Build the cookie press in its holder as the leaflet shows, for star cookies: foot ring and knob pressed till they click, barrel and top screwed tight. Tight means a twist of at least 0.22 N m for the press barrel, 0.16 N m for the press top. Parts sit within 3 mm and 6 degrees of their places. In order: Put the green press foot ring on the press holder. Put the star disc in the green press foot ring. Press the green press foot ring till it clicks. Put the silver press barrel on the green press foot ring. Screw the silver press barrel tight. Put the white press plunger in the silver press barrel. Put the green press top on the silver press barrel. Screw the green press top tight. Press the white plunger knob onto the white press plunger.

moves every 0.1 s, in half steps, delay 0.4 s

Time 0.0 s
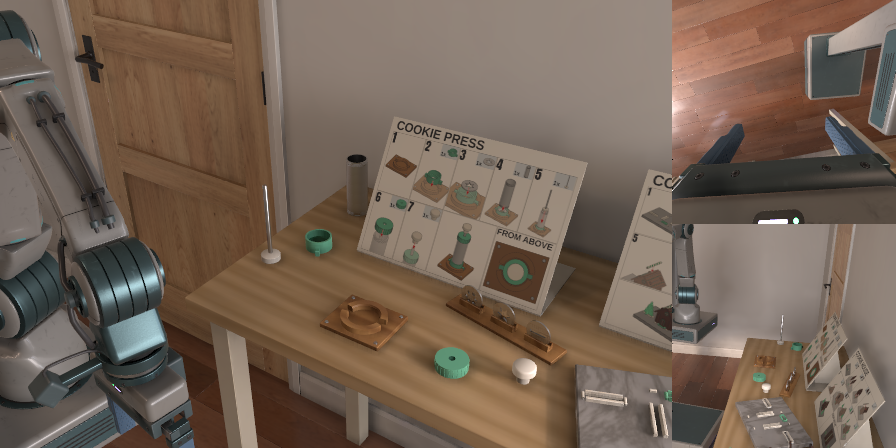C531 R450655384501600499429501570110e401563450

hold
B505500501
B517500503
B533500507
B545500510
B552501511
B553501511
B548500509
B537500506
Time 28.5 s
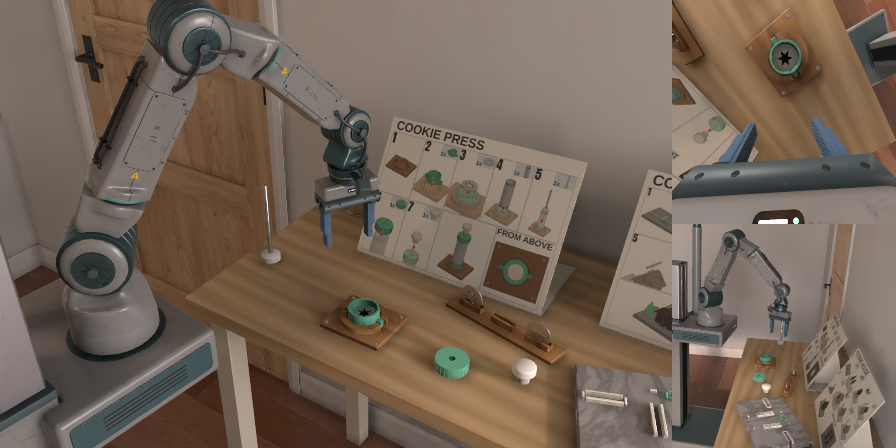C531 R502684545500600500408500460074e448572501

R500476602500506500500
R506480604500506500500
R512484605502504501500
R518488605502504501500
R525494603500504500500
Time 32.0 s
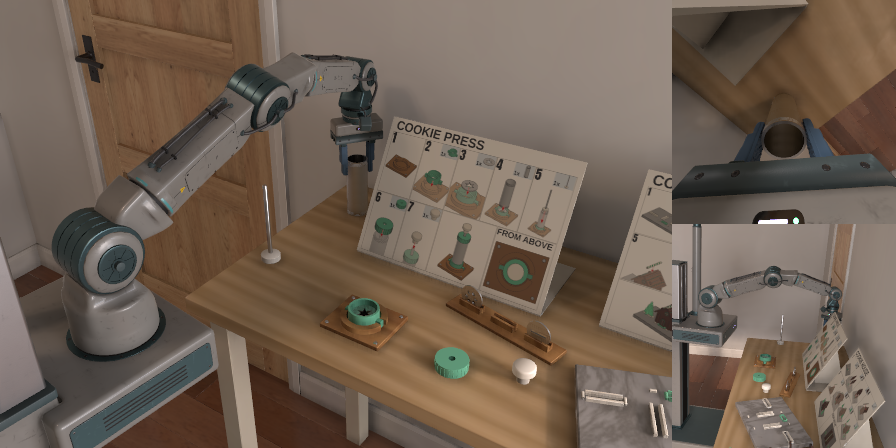C531 R509693628500600500404500471049e463618554

hold
R500478500
R499456496500498500500
R492432477500494500500
R484424452500492500500
R477426427500490500500
R472438409500488500500
R467452402500488500500
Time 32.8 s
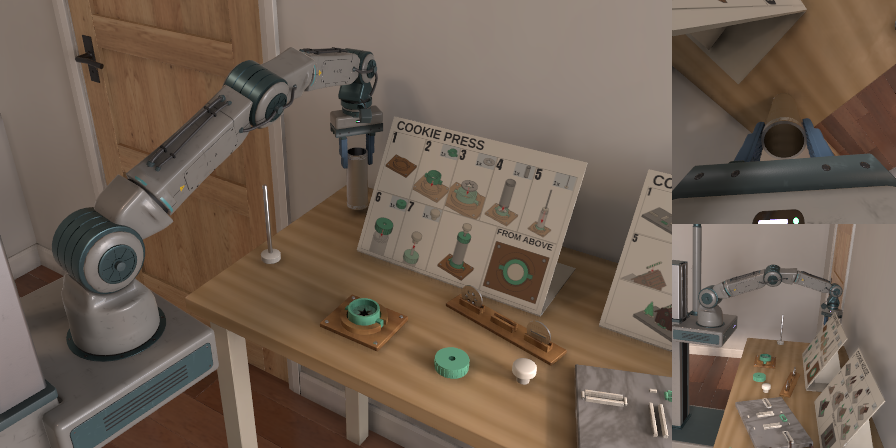C531 R508687627500600500405500470049e463616553

R467462397499486502500e473418411
R470470394499484502500e470430413
R475476391499484502500e463436417
R479482388498484501500
R488488389498484501500
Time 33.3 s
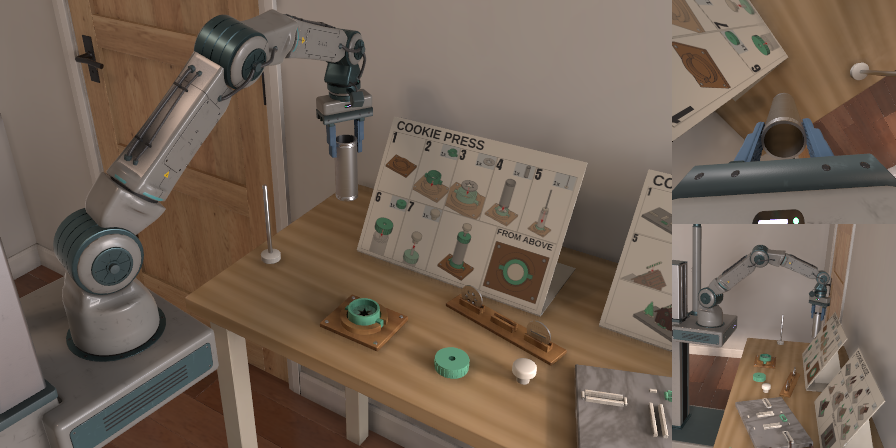C531 R502670605501600500408501460049e457591535

R498494387500484500500
R505498387500484500500
R513504387499484502500
R521510389499484502500
R528516392500486500500
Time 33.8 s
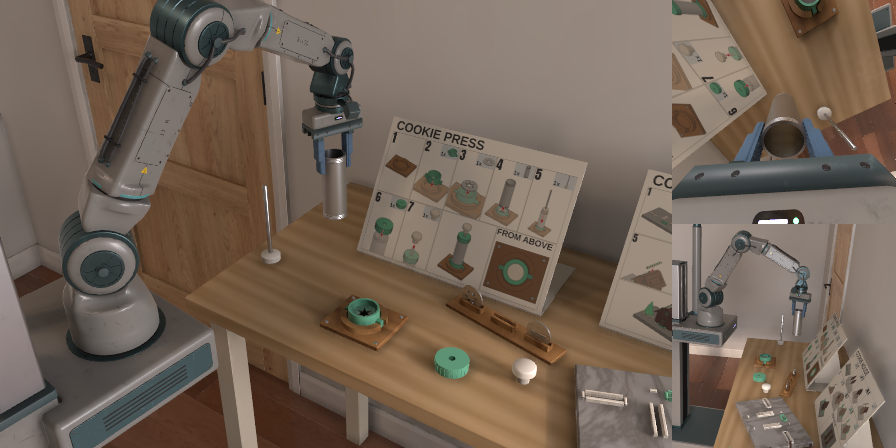C531 R497665575500600500415500447049e447574513

R530520394500486500500
R534526395498486499500
R535532398498488499500
R529540411500490500500
R524544430500492500500
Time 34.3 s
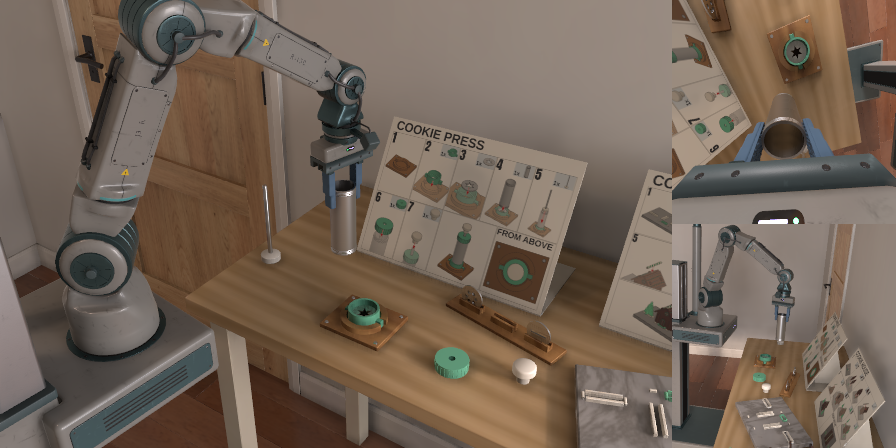C531 R502668545500600501424501435049e440568499

R514540458
R504530485500498500500
R501516496
hold
hold
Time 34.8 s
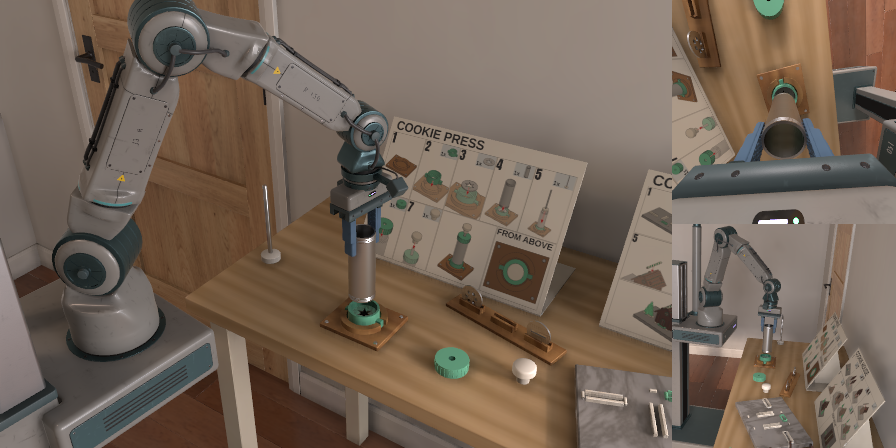C531 R510678521500600500430500428049e444569491

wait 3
R499502502
R499506502
R499508502
R500508500
R500510500
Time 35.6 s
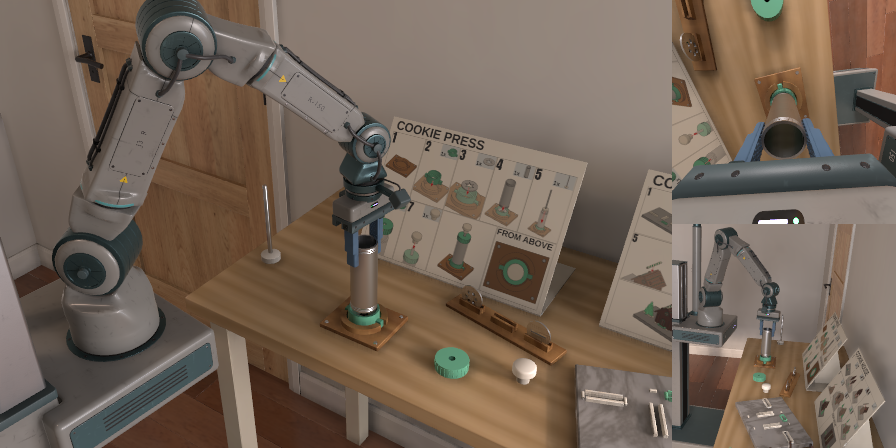C531 R510681520500600500431500428049e446570490

R500512500
R500512500
R500510500
R500506500
hold
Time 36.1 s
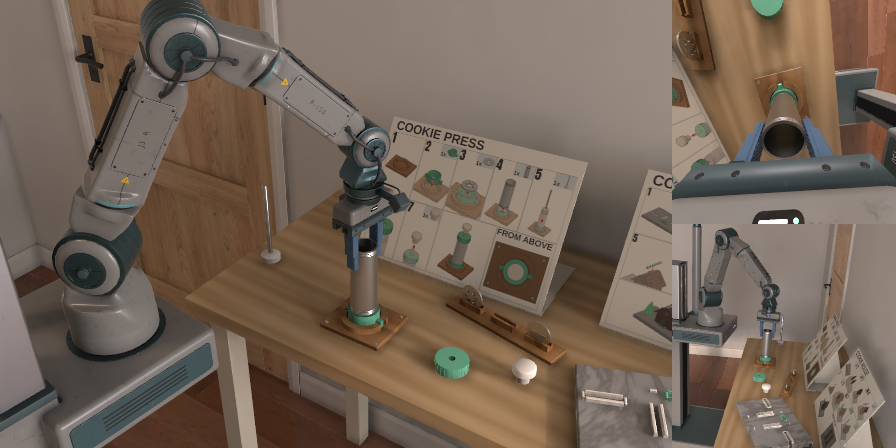C531 R510684521500600500431500428049e448571491

hold
R500506500500546500500
R500506500500592500500
R500506500498610499500
R500506500498612499500
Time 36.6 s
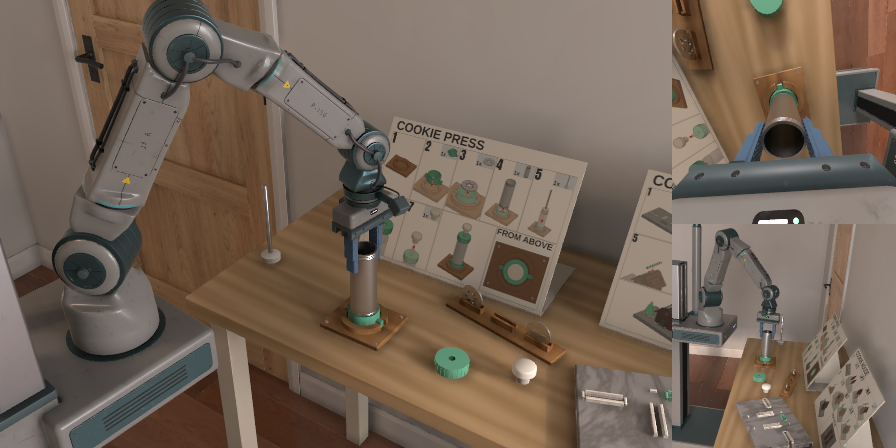C531 R510685521500600500431500428049e448571491

R500506500498612499500
R500506500498612499500
R500506500498612499500
R500506500498612499500
R500506500498612499500
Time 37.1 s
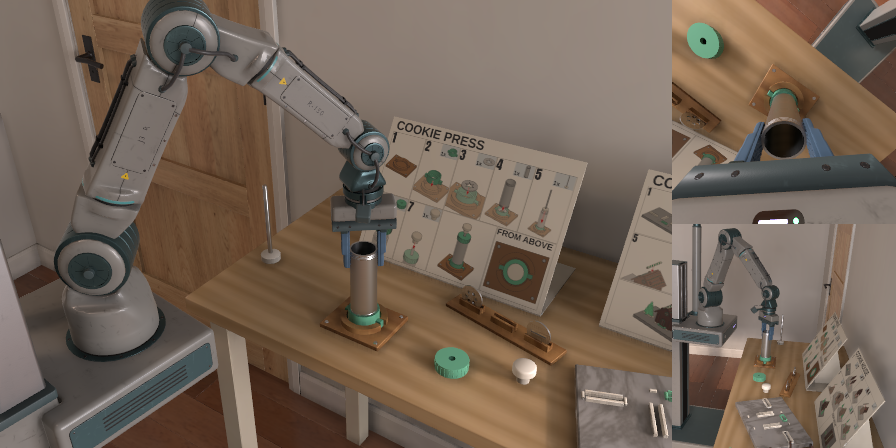C531 R510685521500600500400500504049e447571495

R500506500498612499500
R501506498498612499500
R501504498498612499500e500502516
R501504498498612499500
R501504498498612499500
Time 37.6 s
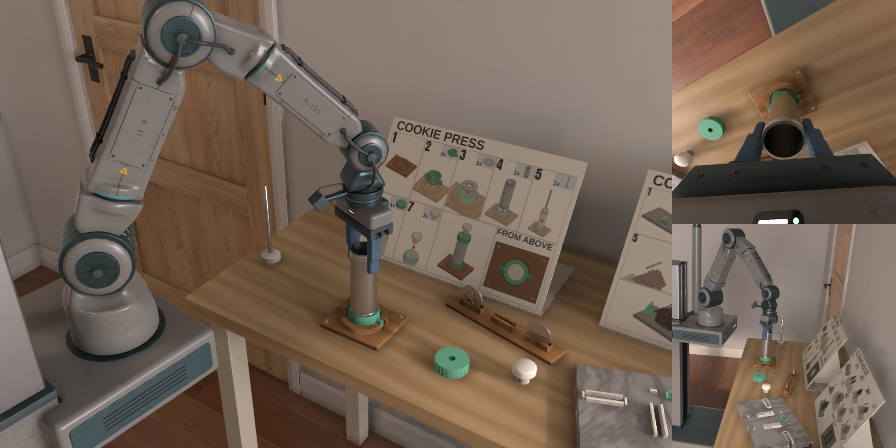C531 R510685521500600500453500588049e445570501

R500504500498612501500
R501504498498612501500
R501504498498612501500
R501504498498612501500
R500504500498612501500
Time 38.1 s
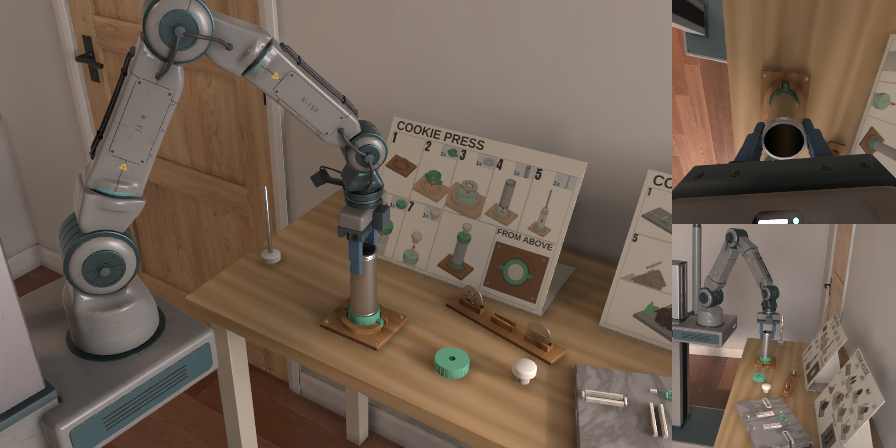C531 R510685521500600501553499585049e444570506

R500504500498608501500
R501506498498582501500
R499508498498552501500
R499508498498526501500
R500508500499510502500
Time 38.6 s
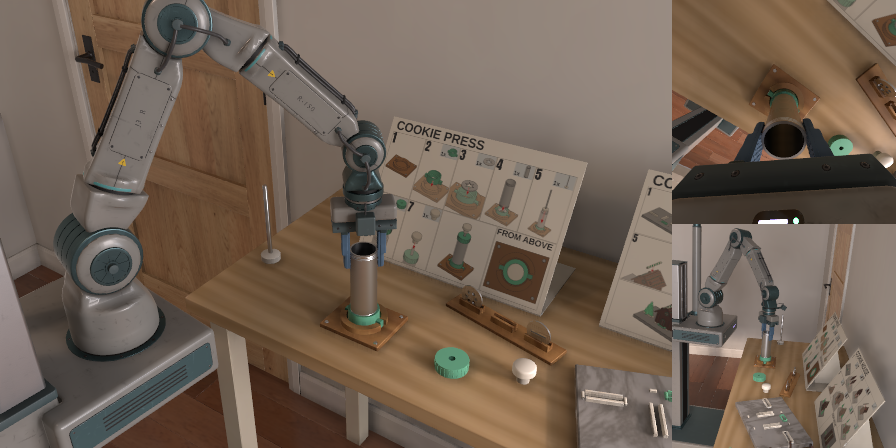C531 R510685521501600501600499498049e442571513

hold
hold
R500508500499500502510
hold
R500506500
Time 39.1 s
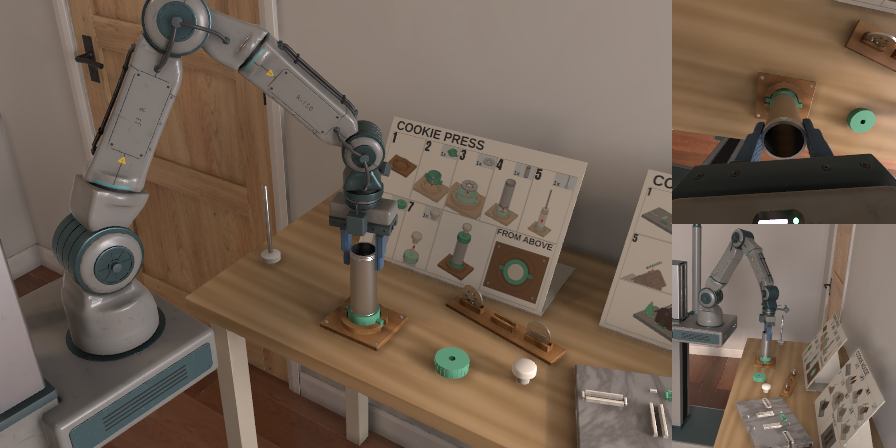C531 R510685521501600500594499465049e441572516

hold
R499498498500492500500
R500500500500454500500
R500500500500414500500
R500500500500394500500
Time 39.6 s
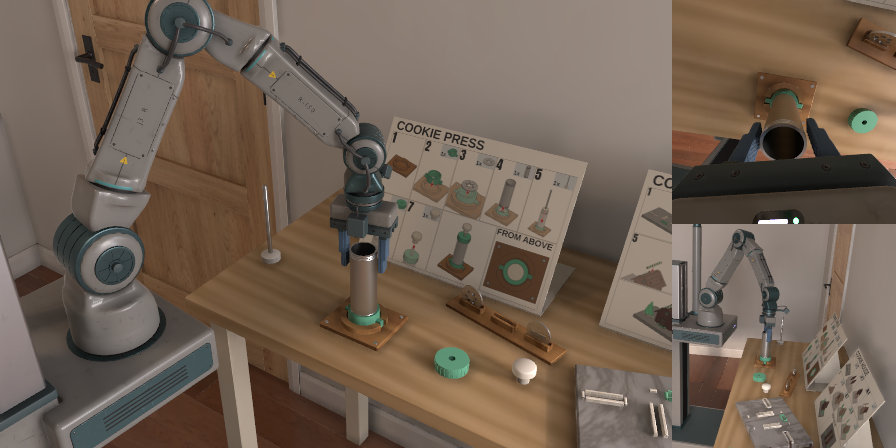C531 R510687521500600500594500465059e442572517

R500500500502390501500
R500500500502388501500
R500500500500388500500
R500500500500390500500
R500500500499390502500
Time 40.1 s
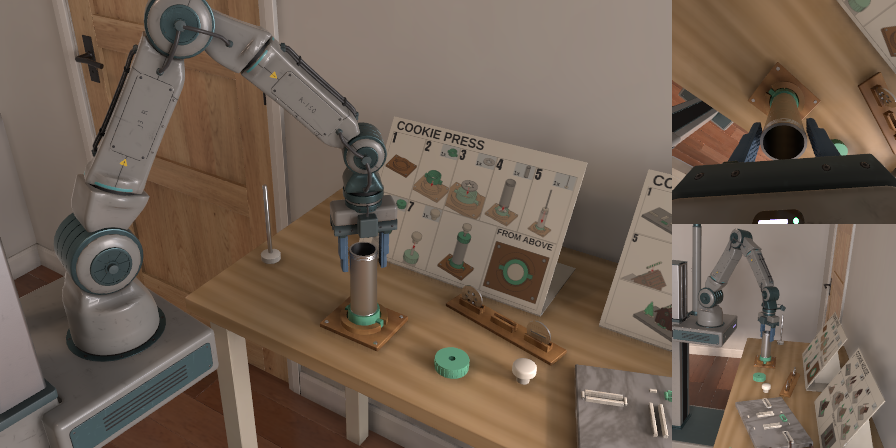C531 R510687521500600500598500518059e443571513

R501498498499390502500
R500500500502390501500
R500500500502390501500
R500500500500390500500
R500500500500390500500
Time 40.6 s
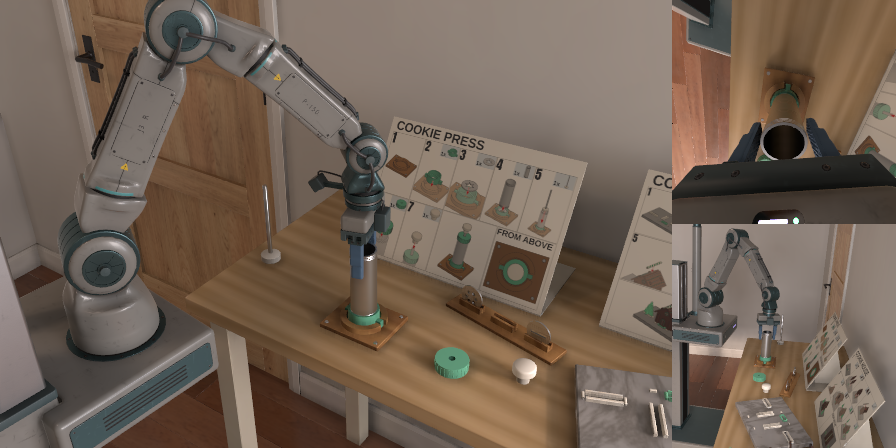C531 R510687521500600499524501597059e444571507

R500500500501390502500
R500500500501390502500e508502471
R500500500500390500500
R500500500500390500500
R500500500502388501500
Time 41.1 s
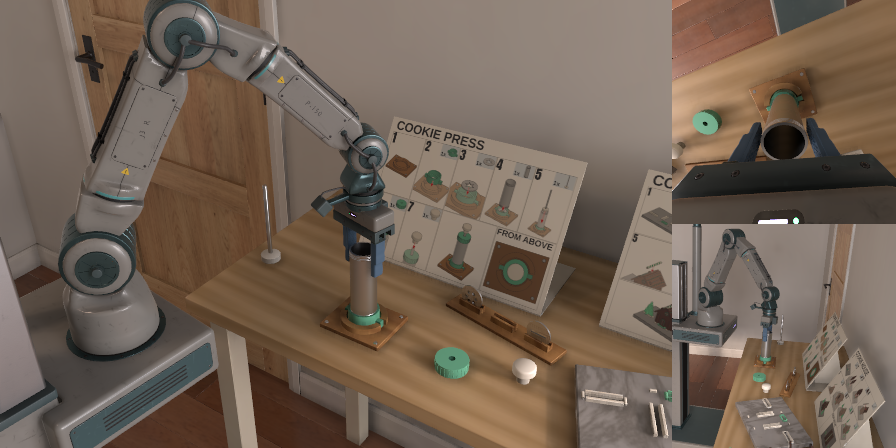C531 R510687521500600500428500570059e446571501

R500500500502388501500
R500500500500394500500
R500500500500420500500
R500500500500450500500
R500500500500476500500
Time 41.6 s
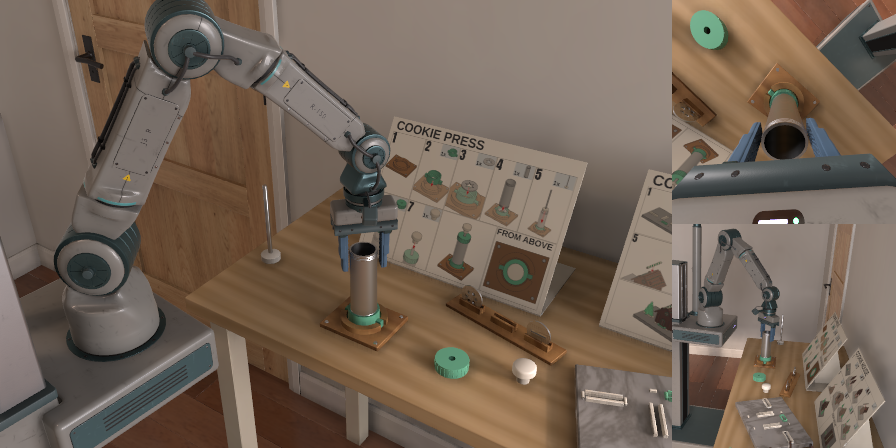C531 R510686521500600500401500483059e448571494

hold
hold
hold
R501498498500500500460
R500500500500500500460
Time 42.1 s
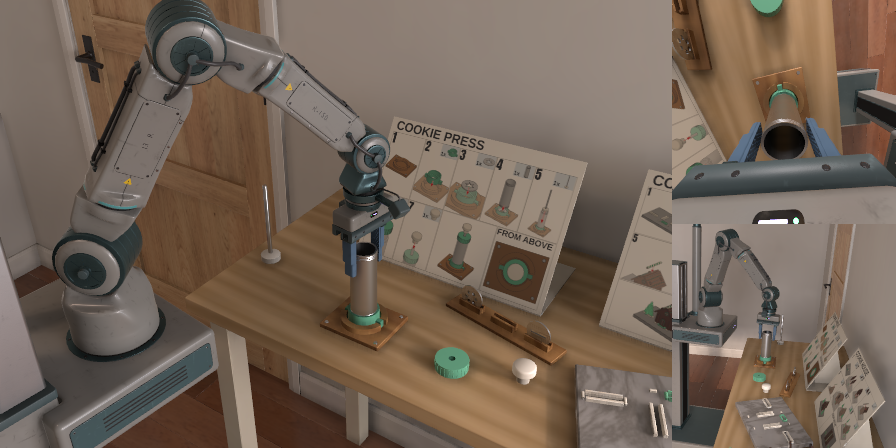C531 R510687521500600500431500427059e449572490

R500500500500500500460
R500500500500500500490
R500500500500508500490
R500500500500548500490
R500500500500588500500
R499500502498606499500
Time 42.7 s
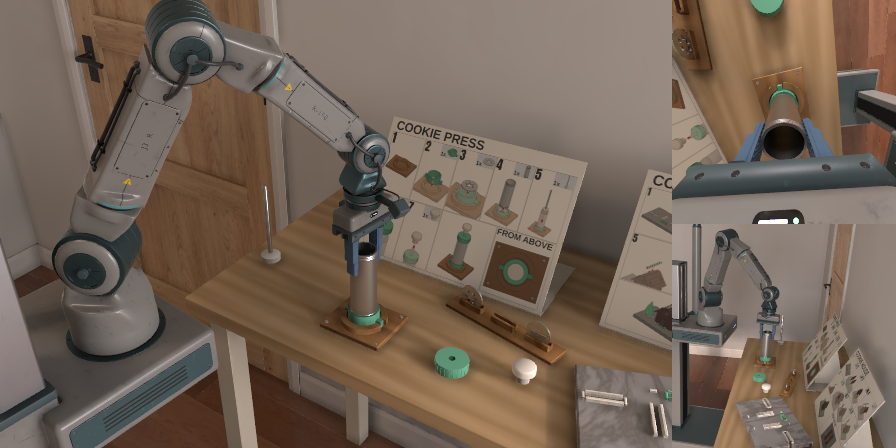C531 R510686521500600500431500427049e449572490

R500500500498610499500
R500500500500610500500
R500500500498610499500
R502500501498610499500
R502500501498612499500
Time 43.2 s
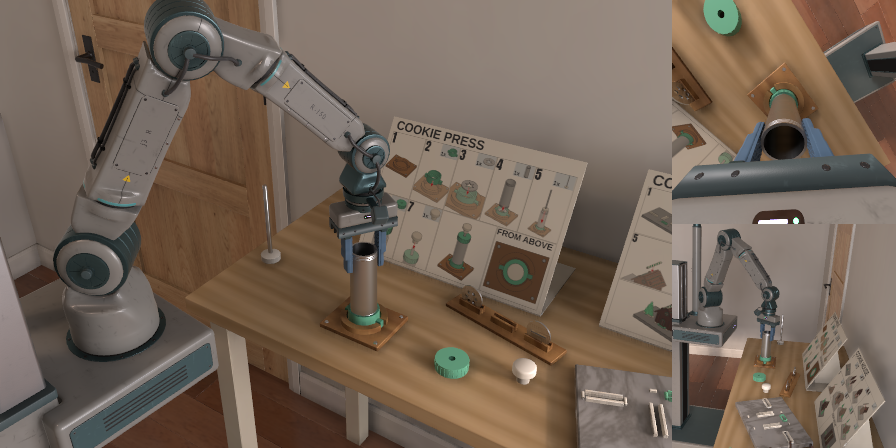C531 R510686521500600500403500474049e448571494

R502500501498612499500
R502500501498610499500
R502500501498610499500
R502498501498610499500
R502498501498610499500e496500515
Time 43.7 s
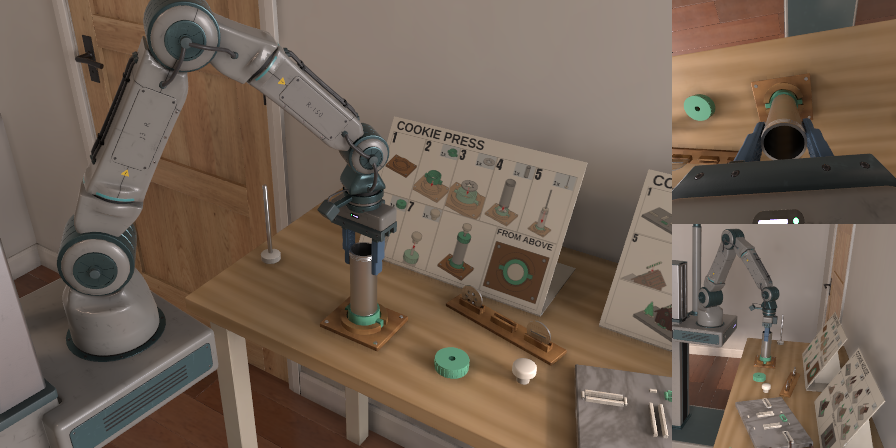C531 R510687521500600500422500562049e446571500

R502498499498610499500
R502498499498610499500
R501498498498612501500
R501498498498612501500
R501498498498610501500
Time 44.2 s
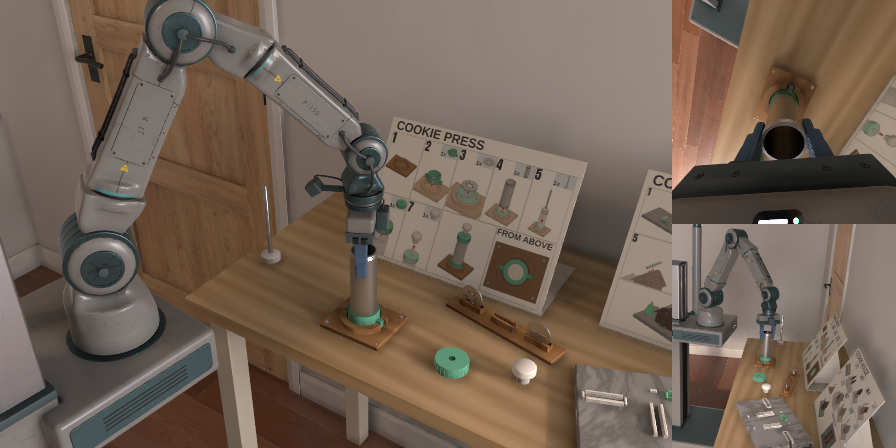C531 R510687521500600501525499597049e445571506

R501498498498610501500
R501498498498606501500
R501500498498580501500
R499502498498550501500
R499502498498524501500
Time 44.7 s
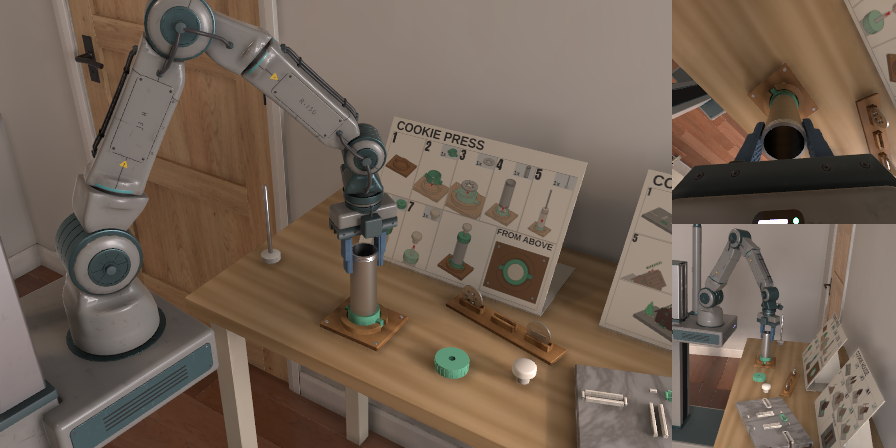C531 R510687521501600501596499527049e443571512

R499502498498508501500
hold
hold
R499502498499500502510
hold
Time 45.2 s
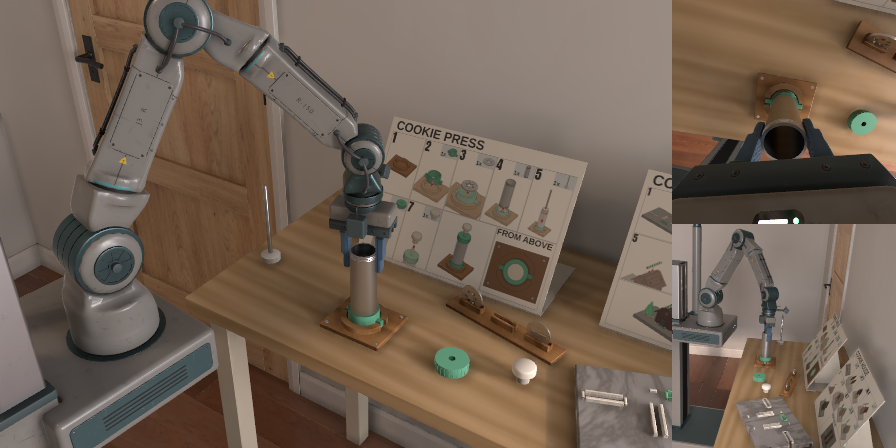C531 R510687521501600501594499465049e442572516

hold
hold
R499500502499474502500
R500500500500430500500
R502498501500400500500
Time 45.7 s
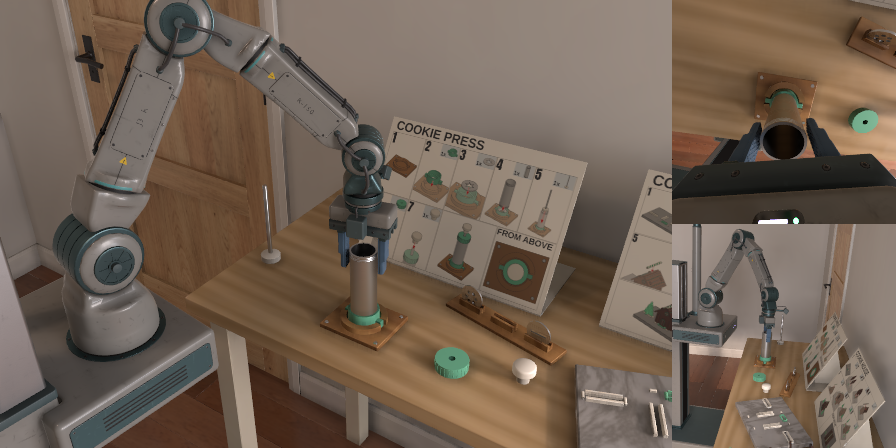C531 R510687520500600501593500464059e442572516

R500498500500392500500
R500500500502390501500
R500500500502388501500
R500498500500390500500
R500500500500390500500
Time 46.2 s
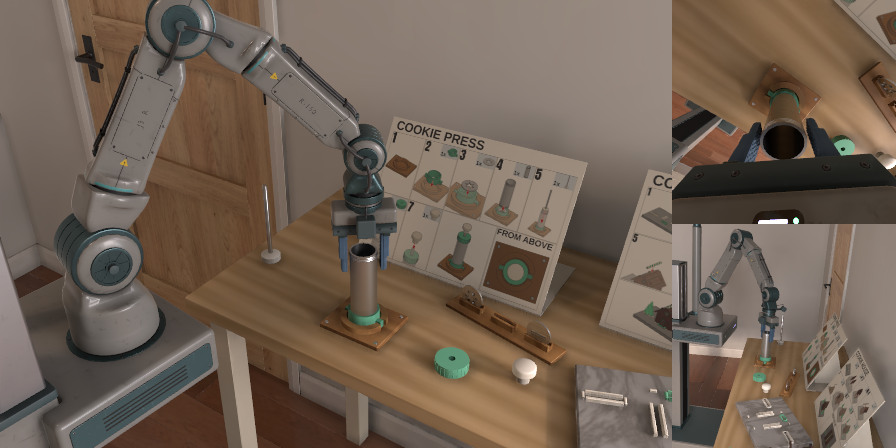C531 R510687521500600500600500508059e443572514

R500500500502390501500
R500500500502390501500
R500500500500390500500
R500500500500390500500
R500500500499390502500
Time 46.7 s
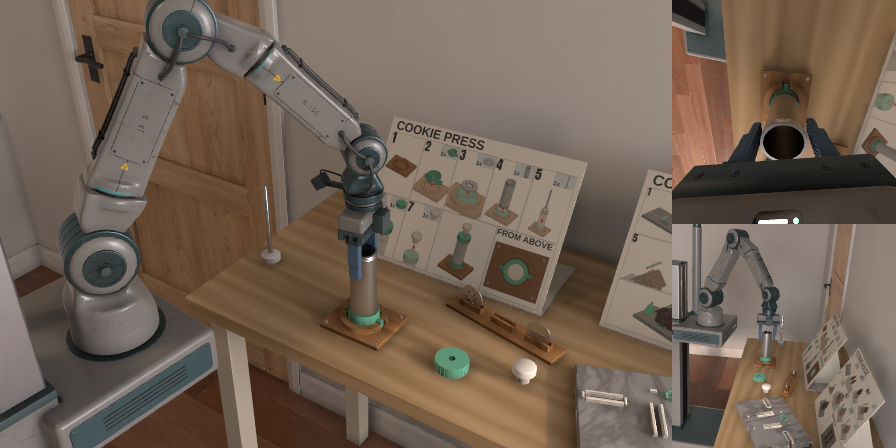C531 R510687521500600500534500594059e444571507

R500500500499390502500
R500500500502388501500e508500471
R500498500502388501500
R501500498500390500500
R500500500500390500500
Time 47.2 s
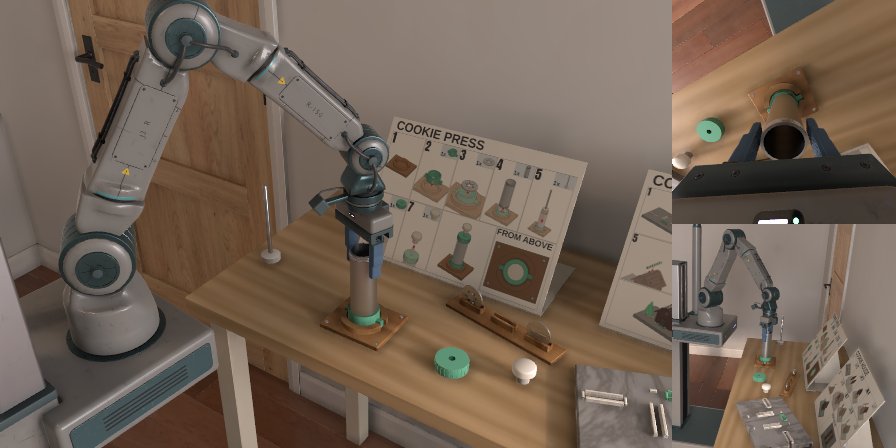C531 R510687521500600500436500577059e446571501

R500500500502390501500
R500500500502390501500
R500500500500406500500
R500500500500434500500
R500500500500464500500
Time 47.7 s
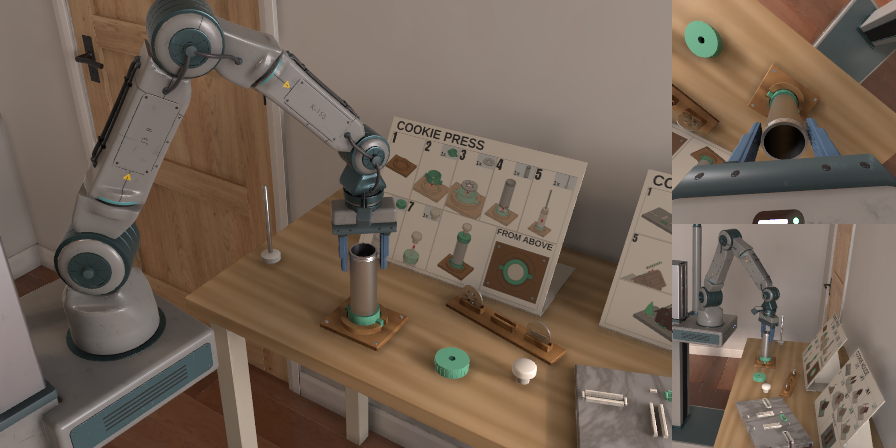C531 R510687521500600500401500483059e448571495

R500500500500486500500
hold
hold
R500500500500500500460
R500500500500500500460
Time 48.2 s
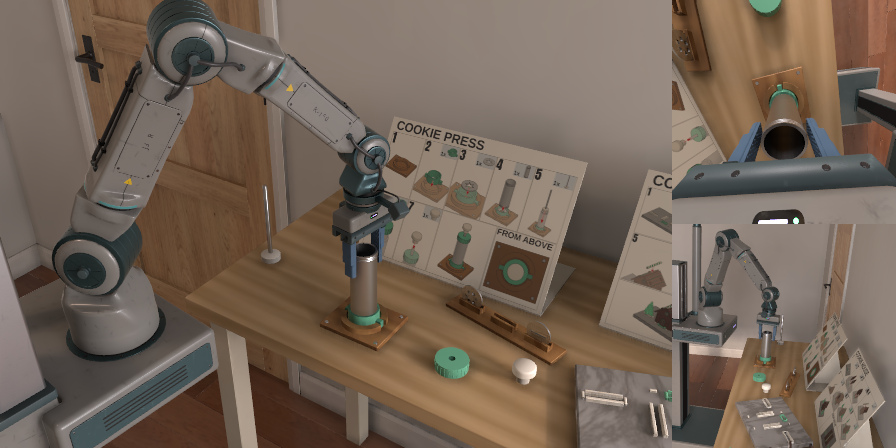C531 R510687521500600500430500428059e450572490

R500500500500500500460
R500500500500502500490
R500500500500508500490
R500500500500546500490
R500500500500588500500
R499500502498606499500
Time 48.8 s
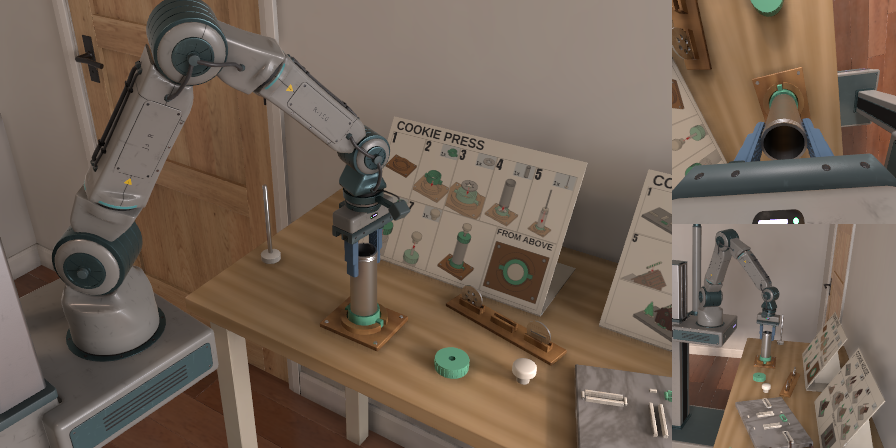C531 R510687521500600500431500427049e450572490

R500500500498610499500
R500500500498612499500
R502500501498612499500
R502498501498610499500
R502498501498610499500
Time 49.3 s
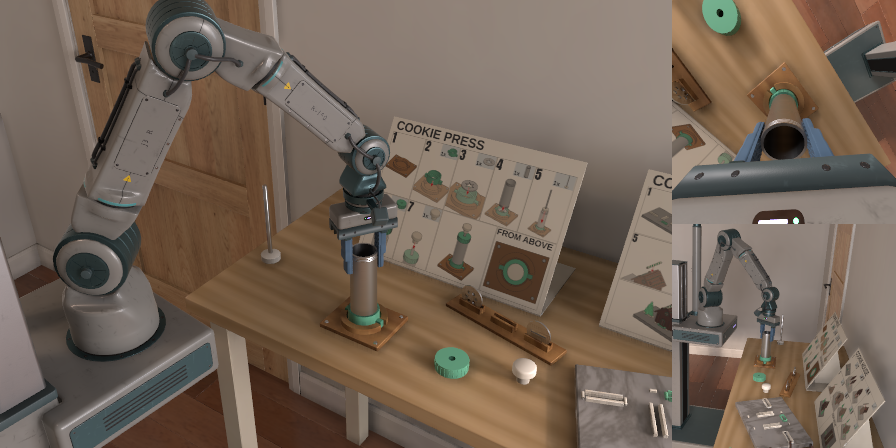C531 R510687521500600500404500474049e449571494

R502498501498610499500
R502498501498610499500e496500515
R502498501498610499500
R502498501498610499500
R502498501498610499500
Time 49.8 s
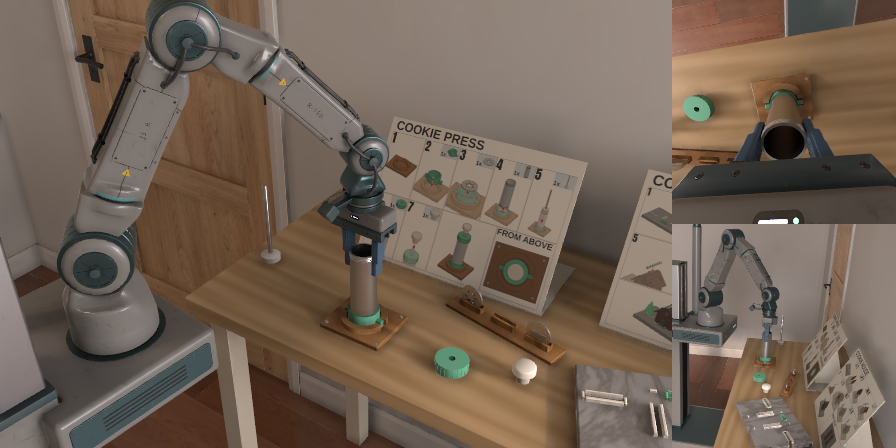C531 R510687521500600500429500570049e447571500

R502498501498610499500
R502498501498612499500
R502498499498612501500
R501498498498610501500
R501498498498610501500
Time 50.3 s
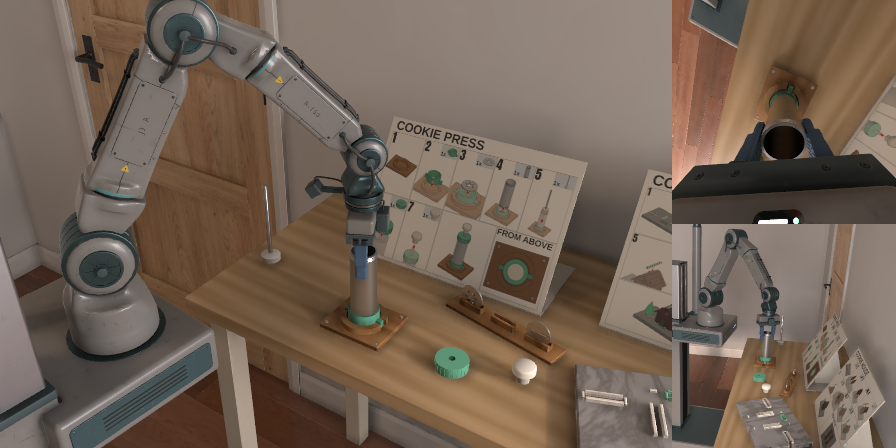C531 R510687521500600501524499597049e445571505

R501498498498610501500
R500498500498606501500
R500498500498580501500
R500500500498552501500
R501500498499528502500
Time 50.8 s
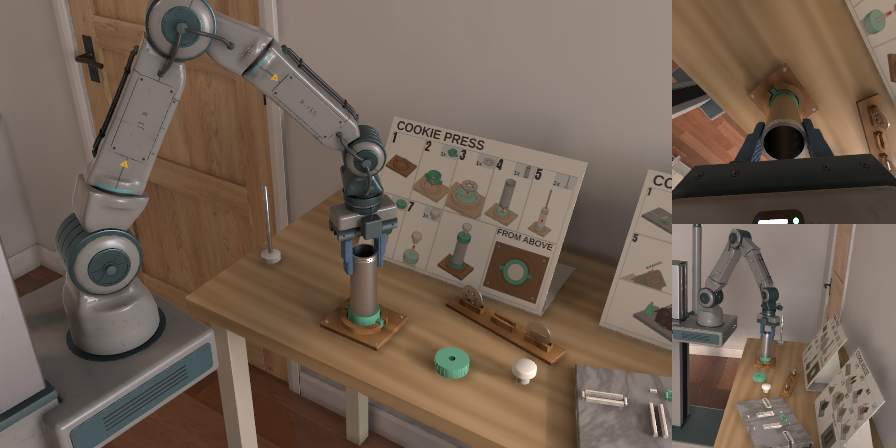C531 R510687521501600501596499527049e443571512

R499502498499514502500
hold
hold
R500502500499506502513
hold
